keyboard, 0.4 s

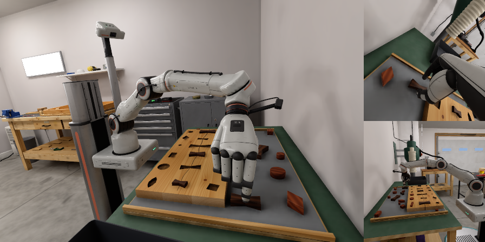R 136 305 419, -2 100 -5, -33 -5 -94, 21, tips 22 37 176, 22 96 178, 9 62 105, -14 57 93, -30 56 85. Base. Camera 369, -3 25 97, 99 10 0

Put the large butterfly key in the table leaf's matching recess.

> a1 f7 w1 x4 thumb 0 5 0 index -1 -2 0
